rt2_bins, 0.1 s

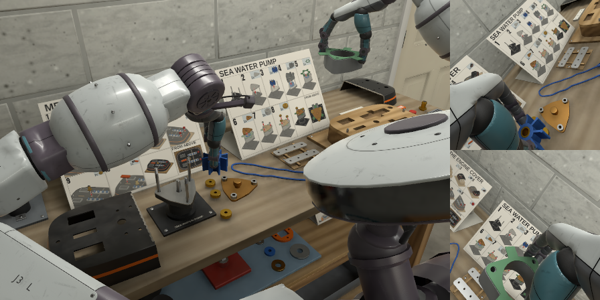R 751 -390 344, 3 2 -100, 91 42 4, 96, tips 21 1 154, 30 117 155, 6 119 155. L 646 46 177, -1 0 -100, -91 41 0, 17, tips 21 -31 154, 23 -81 156, 9 -56 79. Camera -56 305 632, 80 -33 -51, -39 -92 -2

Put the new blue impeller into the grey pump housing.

0 128 128 128 128 128 128 80 128 128 128 128 128 128 128 128 128 133 143 138 129 127 129 251 128 128 128 128 128 128 128 128 128
